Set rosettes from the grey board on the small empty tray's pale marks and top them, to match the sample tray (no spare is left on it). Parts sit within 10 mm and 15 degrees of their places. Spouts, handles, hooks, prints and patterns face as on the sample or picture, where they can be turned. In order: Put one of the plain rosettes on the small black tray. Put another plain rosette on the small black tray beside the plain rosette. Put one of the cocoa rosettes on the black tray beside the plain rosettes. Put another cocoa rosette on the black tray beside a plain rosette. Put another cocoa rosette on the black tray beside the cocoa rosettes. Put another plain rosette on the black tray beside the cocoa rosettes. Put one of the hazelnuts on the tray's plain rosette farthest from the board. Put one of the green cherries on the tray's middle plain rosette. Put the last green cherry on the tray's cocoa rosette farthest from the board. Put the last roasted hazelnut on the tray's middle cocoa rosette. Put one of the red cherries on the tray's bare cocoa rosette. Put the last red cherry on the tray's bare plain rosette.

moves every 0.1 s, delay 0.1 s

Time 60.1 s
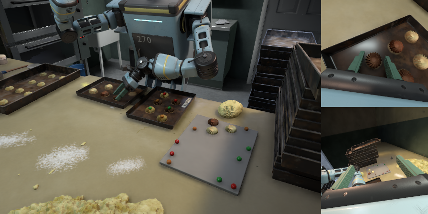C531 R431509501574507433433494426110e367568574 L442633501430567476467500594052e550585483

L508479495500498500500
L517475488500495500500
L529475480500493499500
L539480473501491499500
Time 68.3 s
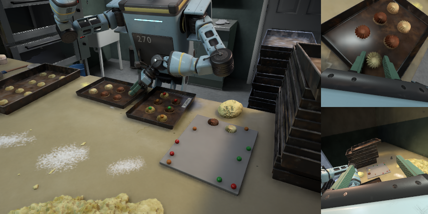C531 R431509501574507433433494426110e367568575 L460634514431572495493500600052e567583484

hold
hold
L500495500
L501488499
L502480493500498500500
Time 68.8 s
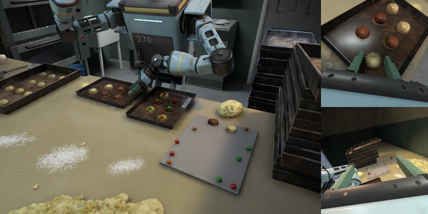C531 R431509501574507433433494426110e367568575 L460632514430572495493501600052e567582484

L505475485500496500500
L510474471500493500500
L515477458500489501474
L517484450500487501500
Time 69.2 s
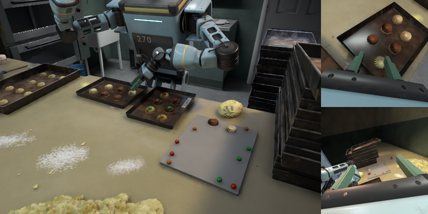C531 R431509501574507433433494426110e367568575 L464621502431571487482501598051e574573483

L519491447499487501500
L519495446499487501500
L519498447500487500500
L519500446499486500500
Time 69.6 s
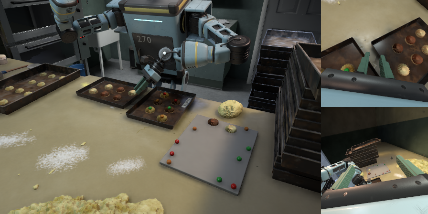C531 R431509501574507433433494426110e367568575 L472618479435571473463501593026e584569486

L520500446499486501500
L520500446499487501500
L519499446499487501500
L519500447499486501500
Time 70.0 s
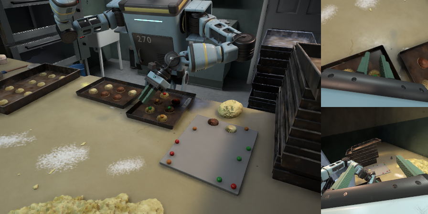C531 R431509501574507433433494426110e367568575 L480618455441570460445501583026e588567488

L520500446499486501500
L520500447500486500500
L520499446500486500500
L519499447499487501500
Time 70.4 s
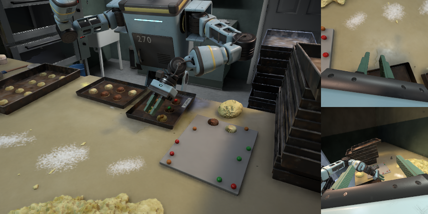C531 R431508501574507433433494426110e367568575 L489618431450569448428501570026e587567487

L519500447499487501500
L519500447499486500500
L519500447499486500500
L520502448499487501500e479499491
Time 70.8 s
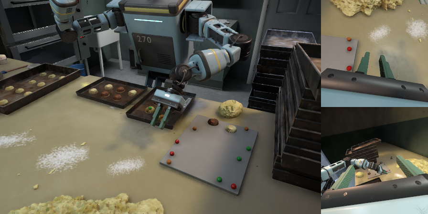C531 R431509501574507433433494426110e367568575 L497618407461568438416501554026e581567484

L519505450499487501500
L516507456499488500500
L512510466499491500500
L508508477499494500500
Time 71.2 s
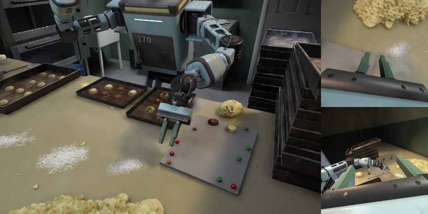C531 R431509501574507433433494426110e367568575 L504622388471567432408500539026e571569481

L505505486500496500500
L503502494
hold
hold
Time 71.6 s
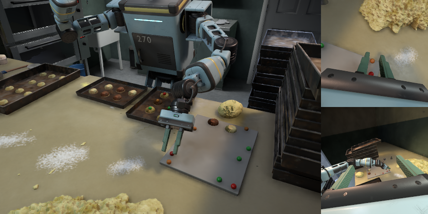C531 R431508501574507433433494426110e367568575 L505623384474567431406500535026e567569481

hold
L499508498499500500500
L498515496
L498518496
L498515497500500500497
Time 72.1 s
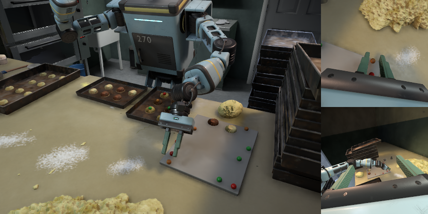C531 R431509501574507433433494426110e367568575 L505627383474567430406500535026e565572481

L499511499
L500507500500500500497
L500503500
L500501500500500500497
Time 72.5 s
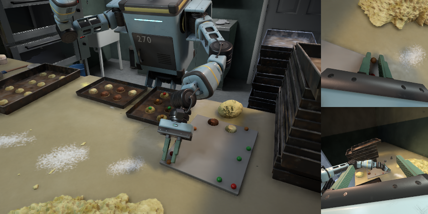C531 R431509501574507433433494426110e367568575 L505632382474567430406500535020e563574481

hold
L500500500500500500497
hold
hold
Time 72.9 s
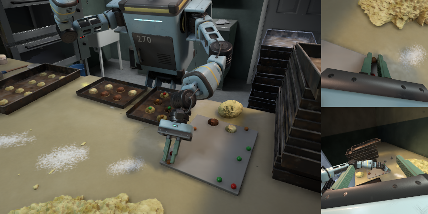C531 R431509501574507433433494426110e367568575 L505632382474567430406500535015e563574481

L500495500
L499489501500501500497
L495482507500502500496
L489479515500503500509
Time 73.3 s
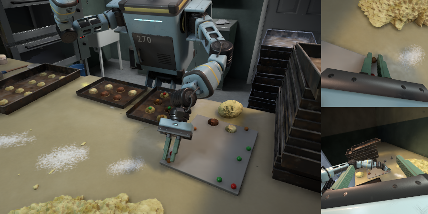C531 R431509501574507433433494426110e367568575 L504628383473567430407500536015e565572481

L480479527500506500500
L472483537500509500500
L468489543500511500500
L467495544500511500500
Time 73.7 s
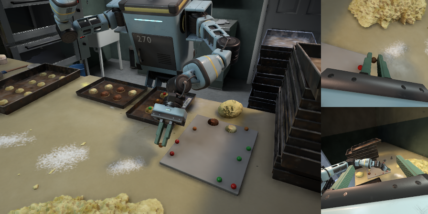C531 R431509501574507433433494426110e367568575 L495620396466566433411501546015e572569482

L466499545501511500500
L466501545501511500500e501498500
L466501545500511500500
L466500545500511500500
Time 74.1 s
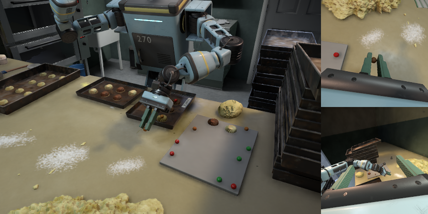C531 R431509501574507433433494426110e367568575 L480619416456567440420500560015e573569482

L467501545501511500500
L467500545501511500500
L467501544500511500500
L466501545500511500500
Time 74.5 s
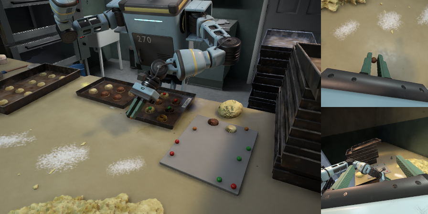C531 R431509501574507433433494426110e367568575 L466619436446567448431500572015e569570481

L466500545500511500500
L466499545500511500500
L466500545500511500500
L467501545501511500500
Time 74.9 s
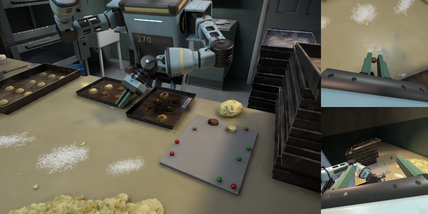C531 R431509501574507433433494426110e367568575 L451619456439567458444500583015e560573480

L467500546501511500500
L467500545500511500500
L466500545500511500500
L467500545500511500500
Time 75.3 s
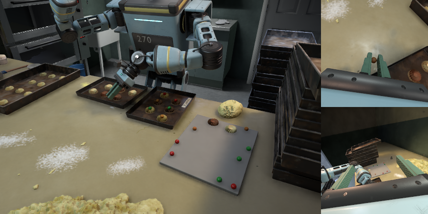C531 R431509501574507433433494426110e367568575 L437619477432567469458500591015e548575480

L467500546500511500500
L467501545500511500500
L467502545500511500500
L468503544500510500500
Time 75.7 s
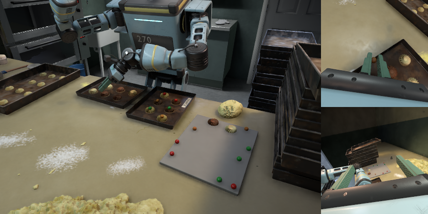C531 R431509501574507433433494426110e367568575 L422619497428567481474500597015e532576482

L470507541500510500500
L473510538500509500500
L478513532500507501500
L483515524500506501500
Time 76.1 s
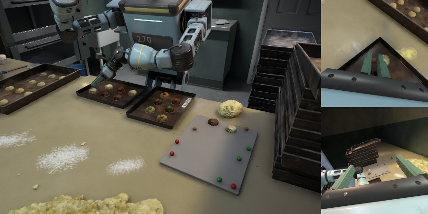C531 R431509501574507433433494426110e367568575 L410623515426567491488500599015e519579488

L489516515500504500500
L495516507
L499512502
L500507500
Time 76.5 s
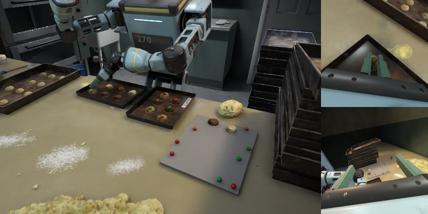C531 R431509501574507433433494426110e367568575 L406630520426567494493500600015e516583491

hold
L500501500500501500500
hold
hold
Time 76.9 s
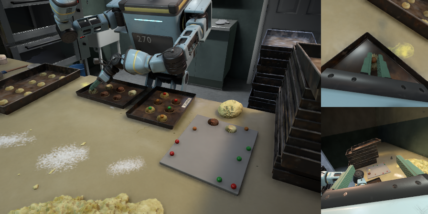C531 R431509501574507433433494426110e367568575 L406631520426567495493500600015e516583491

L500500500500500500510
L500500500500500500506
hold
hold
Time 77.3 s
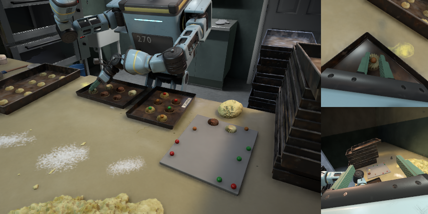C531 R431509501574507433433494426110e367568575 L406631520426567495493500600021e516583491

L500499500
L500495500
L501489499500499500500
L507483495501498500500
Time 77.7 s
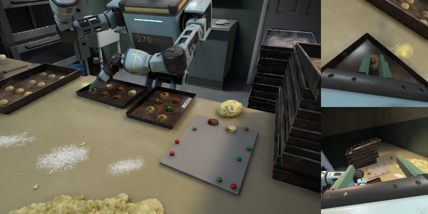C531 R431509501574507433433494426110e367568575 L406628520426567494493500600021e516582490

L515479490501496500500
L527479480500493500500
L537483473500490500505
L542489470500489500500
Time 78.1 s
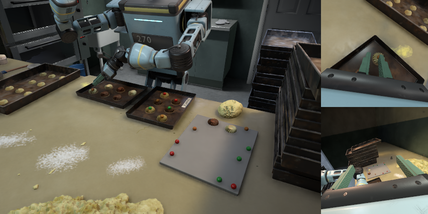C531 R431509501574507433433494426110e367568575 L417620512427567487483500598022e526577484

L544494469500488500500
L545498468500488500500
L545500468500488500500
L545500468500488500500
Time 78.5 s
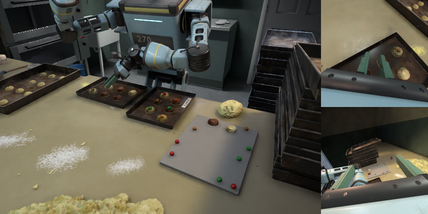C531 R431509501574507433433494426110e367568575 L437618498430567474465500594026e546577481

L545500469500488500500
L545500468500488500500
L545500468500488500500
L545500468500488500500
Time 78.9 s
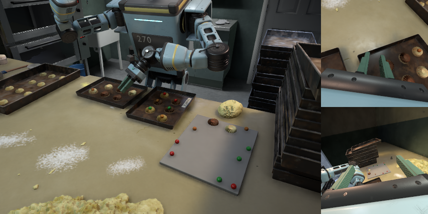C531 R431509501574507433433494426110e367568575 L457618484436566462449500586026e565575482

L545501468500488499500
L545501469500488499500
L545500469500488500500
L545500468500488500500
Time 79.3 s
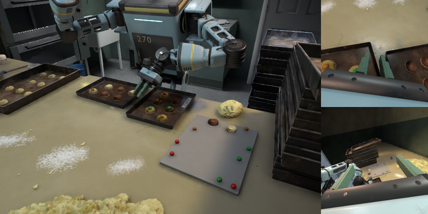C531 R431509501574507433433494426110e367568575 L476618470444567451434500575026e583572486

L545500468500488500500
L546500468500488500500
L545500469500488500500
L546500468500487500500
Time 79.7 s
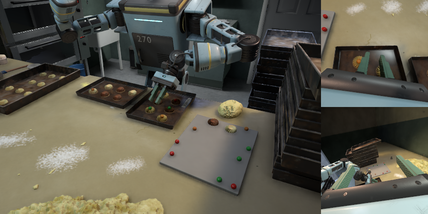C531 R431509501574507433433494426110e367568575 L496618455454567442421500562026e598569494

L546500468500488500500
L546500468500488500500
L545500469500488500500
L545500469500488500500
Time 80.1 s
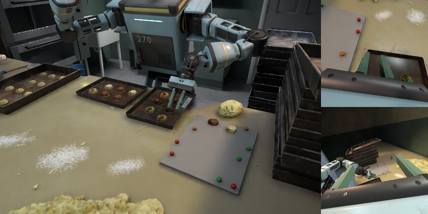C531 R431509501574507433433494426110e367568575 L516618441465567434411499546026e607565501

L546500469500488500500
L546500469500488500500
L545500469500488499500
L546500468500488499500
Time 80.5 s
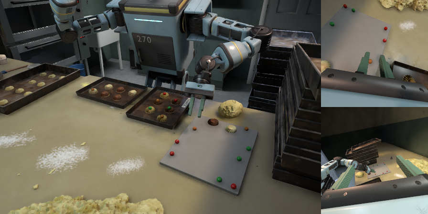C531 R431509501574507433433494426110e367568575 L536618427478567429404499529026e612563505

L546500468500488500500
L546500469500487500500
L546500469499488500500e500495499
L546502470499488500500e498496497
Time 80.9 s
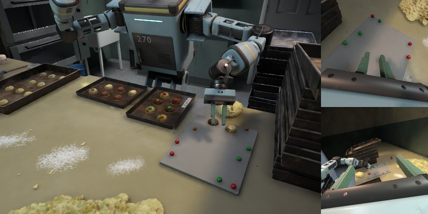C531 R431509501574507433433494426110e367568575 L557619413492567426401500511026e613561506

L544504470500488500500e496501496
L537507475500490500500
L529509480500492499500
L520507487500495499500
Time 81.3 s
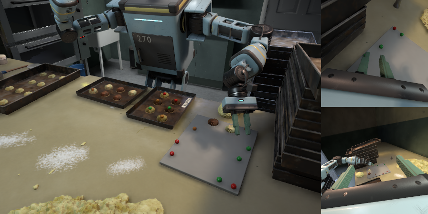C531 R431509501574507433433494426110e367568575 L573622401503567426400500495026e611562504

L512504492500497500500
L506502496
hold
hold
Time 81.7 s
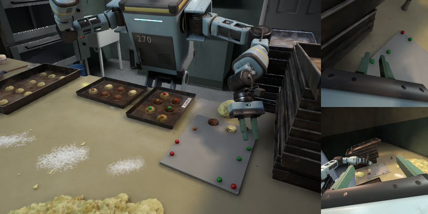C531 R431509501574507433433494426110e367568575 L576623399505567426400500493026e610563504

hold
L500507499
L500514497
L499518497
L499517498499500500497
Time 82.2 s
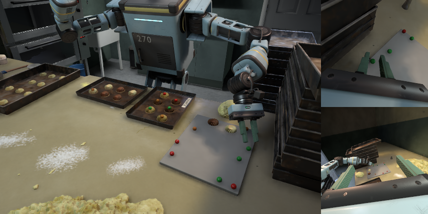C531 R431509501574507433433494426110e367568575 L576627398505567426400500493026e609565502

L500512499499500500496
L501507500
L500503500500500500497
hold
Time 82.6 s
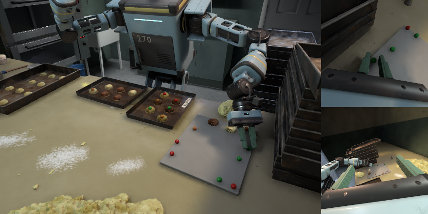C531 R431508501574507433433494426110e367568575 L576631398505567426400500493019e608566502

L499500500500500500497
hold
L500500500500500500497
hold
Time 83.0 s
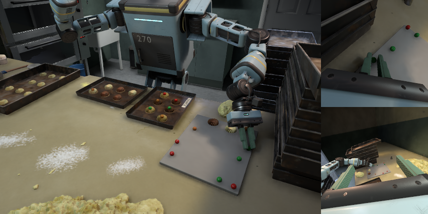C531 R431509501574507433433494426110e367568575 L576631398505567426400500493015e608566502

hold
L500499500
L500494500
L498488502
L493481507500502500500
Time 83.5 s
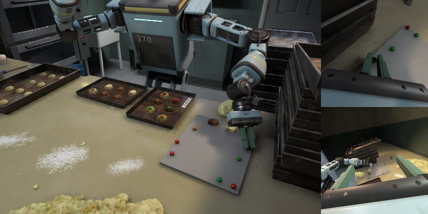C531 R431509501574507433433494426110e367568575 L576630398505567426400500493014e609565502

L485478513500505500500
L473480523500508500500
L464484531500511500500
L460490534500512500500
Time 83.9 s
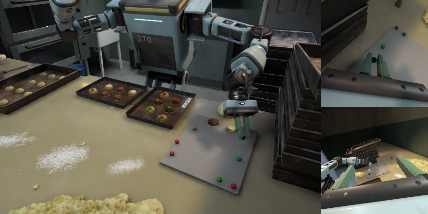C531 R431509501574507433433494426110e367568575 L567621406498566425400500502014e613562507

L459495535501513500500
L458498535501513500500
L458500535500513500500
L458501535500513500500
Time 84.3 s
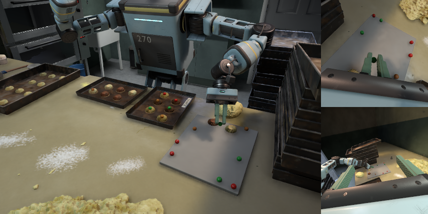C531 R431509501574507433433494426110e367568575 L549619422484567427402500521014e615561509

L458501536500513500500
L458501536500513500500
L458500535500513500500e494502493
L457500535500513500500e492501490
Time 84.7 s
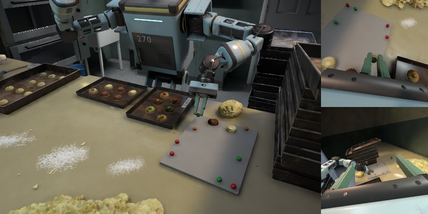C531 R431509501574507433433494426110e367568575 L531619438471567432408500540014e614562507

L458500536500514500500
L458500537501514500500
L458501537501513500500
L458501536500513500500
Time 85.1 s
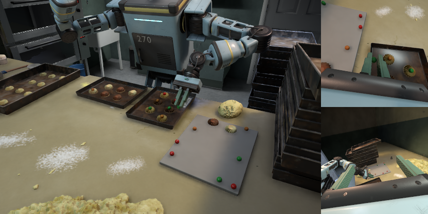C531 R431508501574507433433494426110e367568575 L513619454457567439418500558014e609565502

L458500536500513500500
L458500535500513500500
L458500536500513500500
L458500537501513500500e470510480
